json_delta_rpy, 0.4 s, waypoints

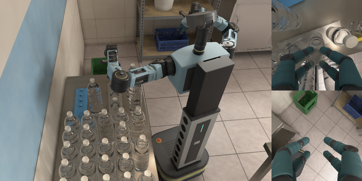R 482 -163 364, 42 8 -91, 40 -91 11, 31, tips 19 -23 131, 19 23 131, -19 23 131, -19 -24 131. L 302 442 247, 0 0 -100, 80 -59 0, 12, tips 19 14 129, 19 -14 130, -19 -13 130, -19 14 130. Base. Camera -856 778 1371, 63 -27 -72, -38 -92 1

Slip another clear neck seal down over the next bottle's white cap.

{"right": {"position": {"x": -0.3, "y": -0.7, "z": 0.1}, "thumb": {"thumb_x": 0.3, "thumb_y": 0.2, "thumb_z": 0.4}, "index": {"index_x": 0.0, "index_y": 0.3, "index_z": 0.7}, "middle": {"middle_x": 0.0, "middle_y": 0.1, "middle_z": 0.7}, "ring": {"ring_x": 0.0, "ring_y": -0.6, "ring_z": 0.2}}, "left": {"position": {"x": -0.2, "y": -0.6, "z": -26.3}, "grip": 0.00, "thumb": {"thumb_x": -1.0, "thumb_y": -8.0, "thumb_z": -2.0}, "index": {"index_x": 1.0, "index_y": 15.2, "index_z": -6.2}, "middle": {"middle_x": 1.0, "middle_y": 13.2, "middle_z": -5.1}, "ring": {"ring_x": 1.0, "ring_y": -16.0, "ring_z": -7.0}}}
